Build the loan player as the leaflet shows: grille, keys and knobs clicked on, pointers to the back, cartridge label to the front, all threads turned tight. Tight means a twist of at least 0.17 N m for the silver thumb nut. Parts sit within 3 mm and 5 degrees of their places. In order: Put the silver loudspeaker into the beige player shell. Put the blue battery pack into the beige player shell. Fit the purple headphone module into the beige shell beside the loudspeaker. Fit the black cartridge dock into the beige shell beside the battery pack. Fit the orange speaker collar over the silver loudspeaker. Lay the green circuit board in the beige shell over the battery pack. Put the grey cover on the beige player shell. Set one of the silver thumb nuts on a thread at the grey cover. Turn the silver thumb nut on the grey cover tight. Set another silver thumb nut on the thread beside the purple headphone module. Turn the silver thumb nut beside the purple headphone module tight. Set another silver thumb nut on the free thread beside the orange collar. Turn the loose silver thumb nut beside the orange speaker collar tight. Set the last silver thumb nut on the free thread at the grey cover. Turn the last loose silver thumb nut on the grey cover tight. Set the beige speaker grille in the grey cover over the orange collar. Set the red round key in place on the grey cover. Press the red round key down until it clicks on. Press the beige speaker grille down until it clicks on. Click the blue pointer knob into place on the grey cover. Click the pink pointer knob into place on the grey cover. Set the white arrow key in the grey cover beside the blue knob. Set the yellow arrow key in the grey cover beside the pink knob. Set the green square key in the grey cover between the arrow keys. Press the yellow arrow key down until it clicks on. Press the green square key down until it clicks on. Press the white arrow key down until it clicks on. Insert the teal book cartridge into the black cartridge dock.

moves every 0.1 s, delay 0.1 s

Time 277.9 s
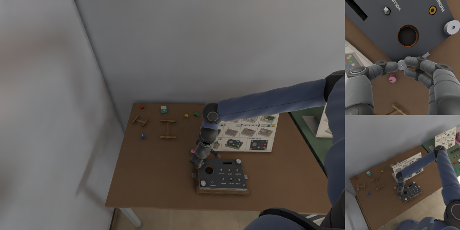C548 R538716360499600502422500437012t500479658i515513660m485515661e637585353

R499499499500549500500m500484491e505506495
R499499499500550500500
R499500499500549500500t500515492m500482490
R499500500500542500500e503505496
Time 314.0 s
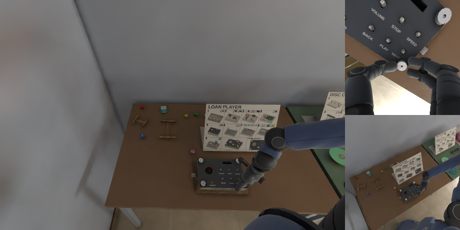C548 R588716328499600502580500560022t500477659i515522660m485521660e678567308

hold
hold
R499500499i500496500m500495500
R500501499500501500500i500495500
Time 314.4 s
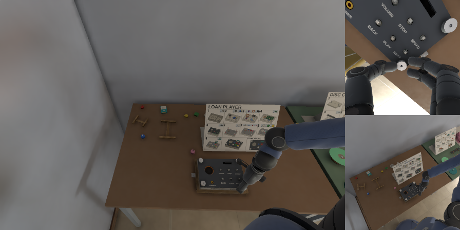C548 R589716328499600502574499568022t500477659i515522660m485521660e678567308

R500500499500502500500i500495500m500495500
R500499500501503500500i500495500m500495500
R499499500501508500500i500495500m500495500
R499499499500515500500i500495500m500495500
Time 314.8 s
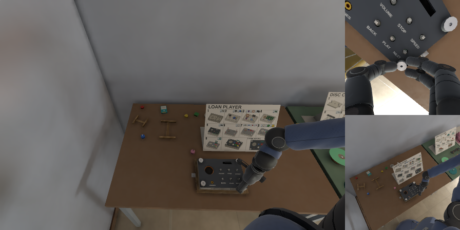C548 R589716328499600502575499566017t500477659i515516660m485516660e678567308

R499499499500529500500i500495500m500494500
R499499499500542500500i500495500m500500499
R499499499500547500500i500495500
R499500500500548500500t500507498i500497498m500495497e500499500
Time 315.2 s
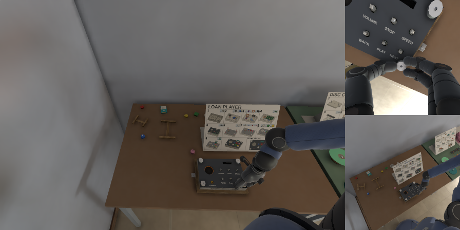C548 R589716328499600502592500540013t500476659i515511660m485513661e679568307

R499500499500549500500t500513494i500494495m500488494
R498499499500549500500t500519490i500490492m500483491
R499499500500549500500i500488492m500482490
R499499500500548500500m500481490
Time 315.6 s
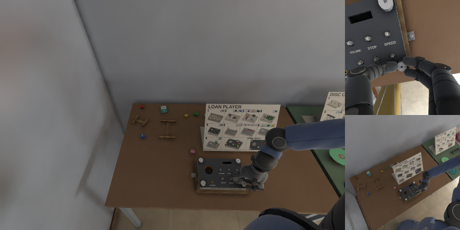C548 R589716328499600502592501462011t500479658i515510660m485515661e679568307

R499499500500548500500e501498499
R498499501500548500500
R498500501500549500500
R499500501500549500500
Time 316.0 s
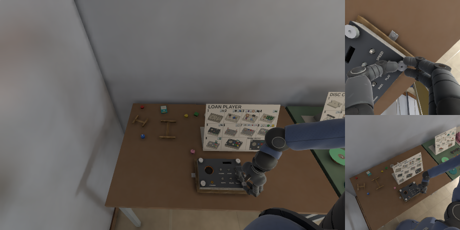C547 R589716328500600502545502411011t500479658i515510660m485515661e678568308

R499500501501549500500
R499500502501548500500
R499500502500548500500e501500498
R500499502500549500500
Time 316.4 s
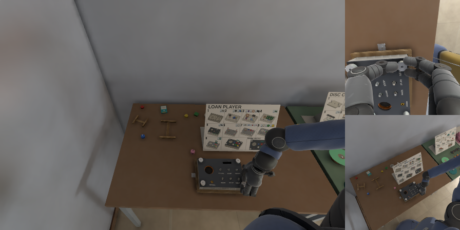C547 R589716328499600502476501403011t500479658i515511660m485516662e679569306

R500500503501549500500
R500500503501549499500e501500499
R500500503500549499500
R500500503500548500500
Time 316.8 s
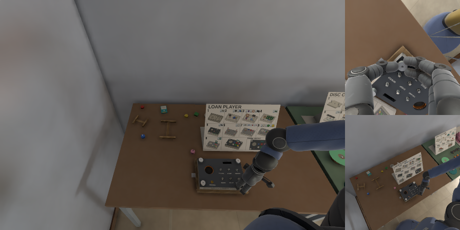C547 R589716328499600502423500436011t500480658i515511661m485516662e679569306

R501500503500548500500t500515491i500486490m500480488
R501500503500549499500e500498501
R501500504500549499500
R501499504500549499500
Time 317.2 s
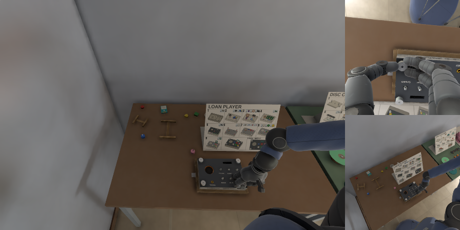C547 R588716328499600502401499510011t500480658i515511661m485516662e679569306

R502499503500549499500t500516490i500487491m500481490
R502499503500549500500
R502499503500548500500e502498497
R503499503500548500500
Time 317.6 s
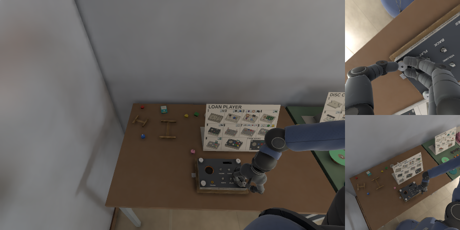C547 R588716328499600502426498567011t500480658i515511661m485515662e680570306

R503499502500549500500
R503499502500549500500
R503499501499548500500
R503499501499547500500e500497499
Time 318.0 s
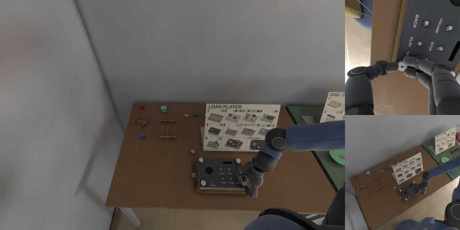C548 R588716328499600502487498599011t500479658i515511661m485515662e680570305

R502499500500532500500
R502499500500514500500
hold
hold
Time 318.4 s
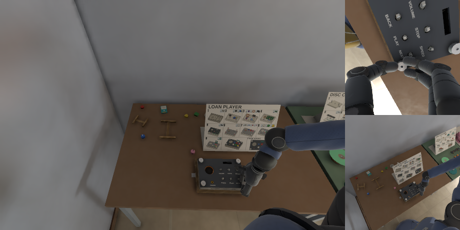C548 R588716328499600502542499591011t500479658i515510660m485514662e680570305

R502498499500496500500t500515492i500490493m500485492
R502498499500490500500t500506497i500496497m500493497
R502498499500475500500t500499500i500501500m500501500
R502498499500460500500t500498500i500502500m500502500
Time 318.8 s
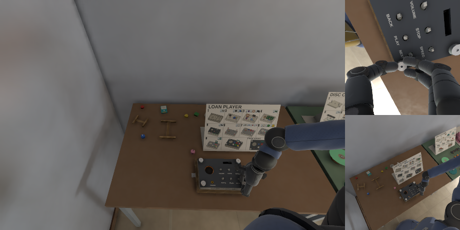C548 R588716328499600502537499593011t500479659i515510661m485514662e679570305

R501498499501452500500t500497500i500503500m500504500
R500499499501451500500t500496500i500503499m500505500
R500499499500451500500t500495500i500510498m500507499e500497500
R499499499500451499500t500497500i500510499m500505499
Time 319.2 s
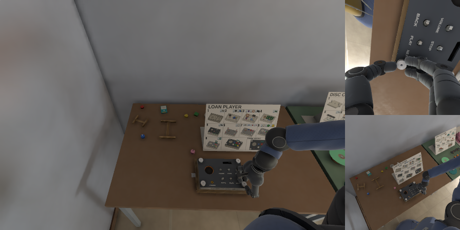C548 R589716328499600502475498597018t500475659i515514661m485517662e680570305

R498498499501451499500t500502500i500509499
R499499498500452500500t500505500i500502500
R500498498500452500500i500498500m500500499
R500498499500452500500e501497499
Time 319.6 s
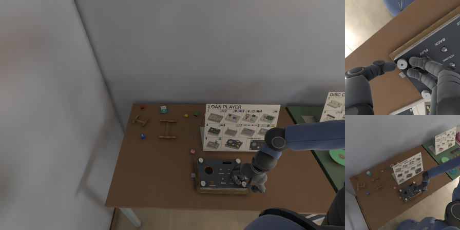C548 R588716328499600502423498564027t500474659i515524660m485522661e679570305

R499499499501452500500
R498499500501452500500
R499499498500453499500
R499498499500452499500e500497502
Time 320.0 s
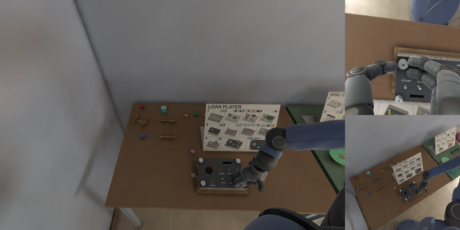C548 R589716328499600502401499490022t500477658i515522660m485522660e679569305

R499499499500452500500
R499499499500452500500
R500499498500452500500
R499498499501452500500
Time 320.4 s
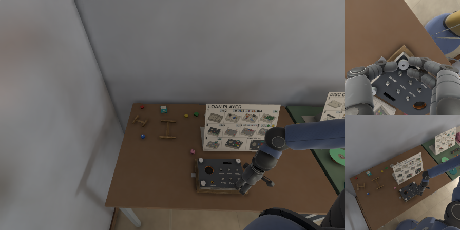C548 R589716328499600502425500434022t500477658i515522660m485522660e679569306

R499498499501453500500e500497499
R499499499501452500500
R499499500500452500500
R499499498500452499500
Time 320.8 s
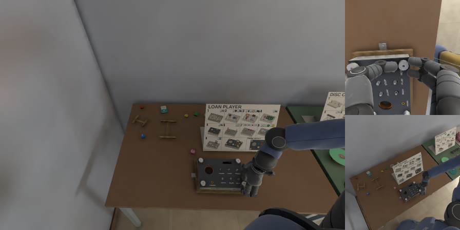C548 R589716328499600502494502400022t500477658i515521660m485522660e679568306

R499498499501452500500
R499498499501452500500e501497498
R500499499500453500500
R499499499500452500500
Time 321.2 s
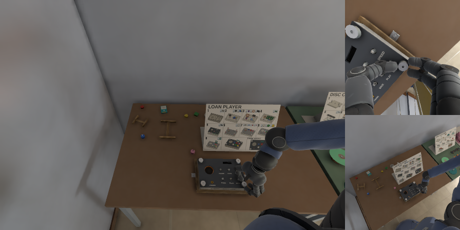C548 R589716328499600502560502420022t500477658i515521660m485522660e679568306

R499499498500452500500
R499498499501452500500e501497498
R499498499501452500500
R499498499501452500500
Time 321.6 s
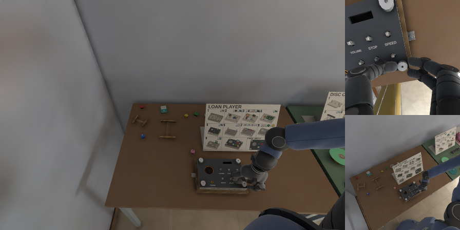C548 R589716328499600502598501479022t500477658i515521660m485522660e679568307

R499499498500452499500
R499499499500453499500
R500499499500456500500e501496499
R500499499500472500500
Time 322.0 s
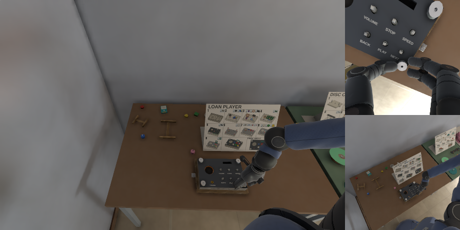C548 R588716328500600502588499547022t500477658i515521660m485522660e678568308

R500499499500489500500
R499499499
hold
Rt500499500i500496500m500496500
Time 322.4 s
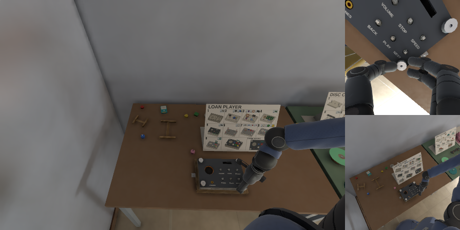C548 R589716328499600502573499568022t500477659i515521660m485522660e678567308

R500500499i500495500m500495500
R500500499500501500500
R499500499500502500500i500495500m500495500
R499499499501503500500i500495500m500495500
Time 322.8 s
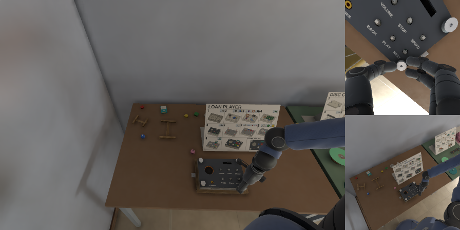C548 R589716328499600501574500567019t500476658i515517660m485517660e678567308

R499499499501508500500i500495500m500495500
R499498499500515500500i500495500m500495500
R499498499500529500500i500495500m500500501
R499499499500541500500i500495500
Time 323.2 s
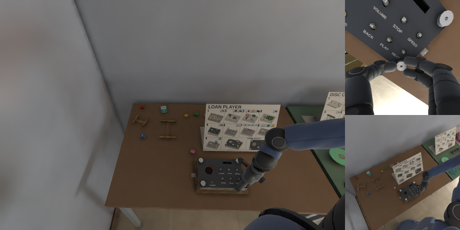C548 R589716328499600502584500554014t500475659i515511660m485513661e678568308

R499499499500547500500t500507498i500498498m500496497
R499499499500549500500t500513494i500495496m500489494e501498499
R499499499500549500500t500518491i500491494m500484491
R499499499500548500500t500517491i500490494m500482490
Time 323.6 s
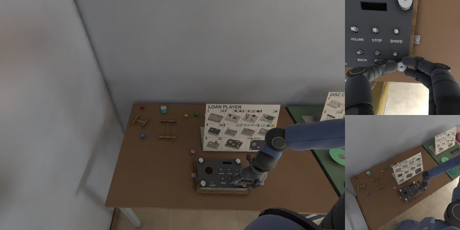C548 R589716328499600502600501496011t500478658i515508659m485515661e678568307

R499499499500549500500t500518491i500489495m500480489
R499499499500549500500i500489494
R498500500500548500500m500479488
R498500500500548500500t500517490e502499499
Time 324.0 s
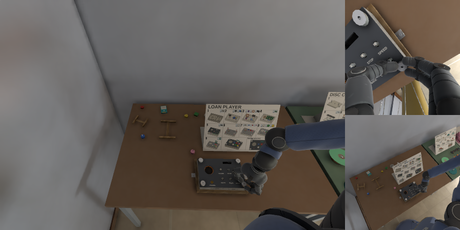C548 R589716328499600502567502426010t500479659i515508659m485516662e679568307

R498500500500548500500
R499500501500549500500
R499500501500549500500
R499500501500548500500e501500498
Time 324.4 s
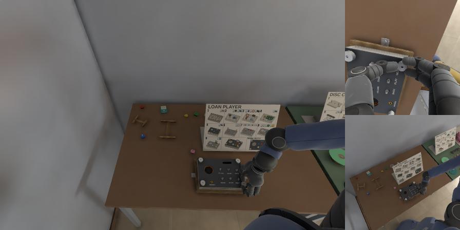C547 R589716328499600502502502400010t500479659i515508659m485516662e679569307

R499500502500548500500
R499500503500549500500
R499500503500549500500i500489494m500478486
R499500503500549500500e500498500
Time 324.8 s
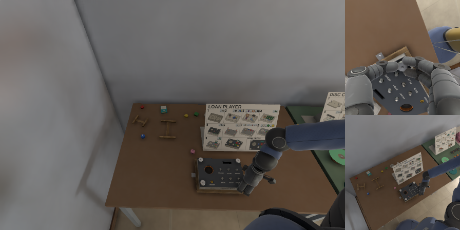C547 R589716328499600501436500423010t500480659i515509659m485516662e679569306

R500500504500549499500
R500500504500549499500
R500500504501549500500t500517490i500488493m500480489
R501500504501549500500
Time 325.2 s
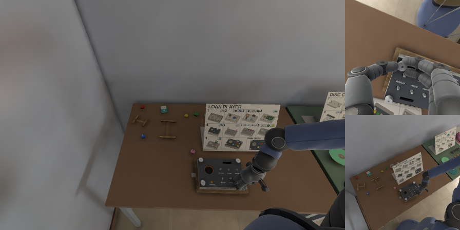C547 R589716328499600501401499483010t500480659i515509659m485516662e679569307

R501500504500549500500
R501500505500548500500e500499499
R501500504500548499500e501499500
R502500504500549499500e501498500
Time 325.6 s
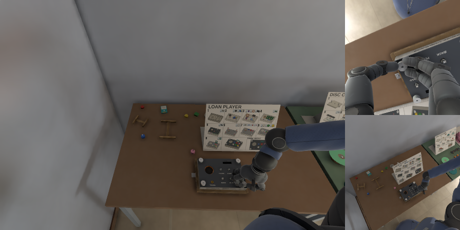C547 R588716328499600502410498544010t500480659i515509659m485516662e680570306

R502500504500549500500
R503500504500549500500
R503500503500549500500
R503500502500548500500
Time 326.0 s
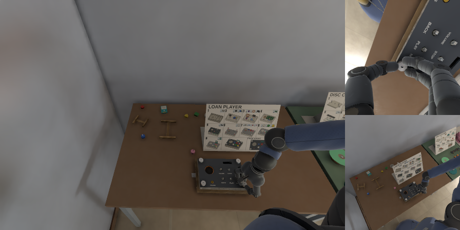C547 R588716328499600502461498592010t500479659i515508659m485516662e680570306

R503500502500548500500
R503500501500547500500e502497497
R503499501500533500500
R503499500500514500500
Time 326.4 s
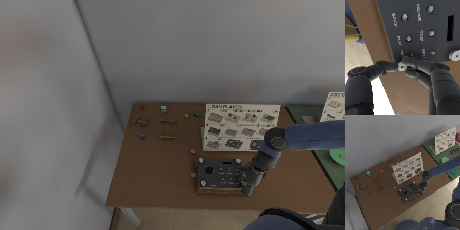C548 R588716328499600502536499593010t500479659i515508659m485516662e680570306

hold
hold
R503499499500496500500t500511494i500493496m500488494
R502498499500490500500t500502499i500499499m500498499
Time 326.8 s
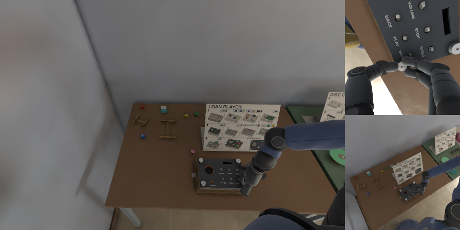C548 R588716328499600502542499591010t500479659i515508660m485515662e680570306

R502498499501475499500t500499500i500501500m500501500
R502498499501460499500t500497500i500503500m500503500
R502499499500453500500t500497500i500504500m500505500
R502499499500451500500t500495500i500509500m500508500
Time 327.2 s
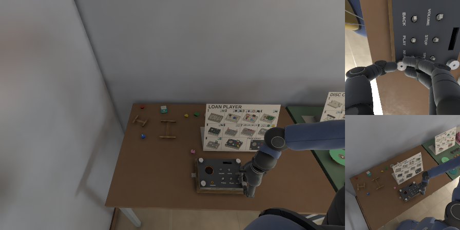C548 R588716328499600502502498600015t500476659i515510660m485517662e679570306

R501499499500450500500t500496499i500513499m500505498e502497498
R500499499500451500500t500499499i500512499
R499498500501452500500t500503499i500505500m500500498
R499499498501452500500t500504500e500496499
